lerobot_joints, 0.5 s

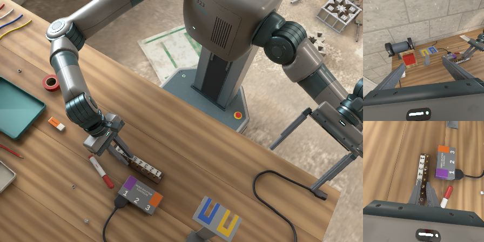R joints 74 20 -67 88 -89 80 147, 633 53 31, -6 50 -86, 99 13 0, 19. L joints 9 69 55 140 -90 96 31, 431 463 312, 87 -14 -48, -14 -99 4, 128. Torso joints 605. Base. Camera 828 334 1079, -37 -20 -91, -62 78 8
{"right_j1.pos": 74.3, "right_j2.pos": 19.7, "right_j3.pos": -67.3, "right_j4.pos": 88.2, "right_j5.pos": -89.4, "right_j6.pos": 80.3, "right_j7.pos": 147.0, "right_grip.pos": 15, "left_j1.pos": 9.4, "left_j2.pos": 69.4, "left_j3.pos": 54.8, "left_j4.pos": 139.7, "left_j5.pos": -90.4, "left_j6.pos": 95.6, "left_j7.pos": 31.4, "left_grip.pos": 100, "t1.pos": 604.6, "forward.pos": 0.0, "left.pos": 0.0, "turn_left.pos": 0.0}

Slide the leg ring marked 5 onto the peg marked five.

{"right_j1.pos": 75.7, "right_j2.pos": 19.2, "right_j3.pos": -66.9, "right_j4.pos": 88.2, "right_j5.pos": -88.5, "right_j6.pos": 81.3, "right_j7.pos": 148.0, "right_grip.pos": 14, "left_j1.pos": 9.4, "left_j2.pos": 69.4, "left_j3.pos": 54.9, "left_j4.pos": 139.7, "left_j5.pos": -90.4, "left_j6.pos": 95.6, "left_j7.pos": 31.4, "left_grip.pos": 100, "t1.pos": 604.7, "forward.pos": 0.1, "left.pos": -0.2, "turn_left.pos": 0.0}
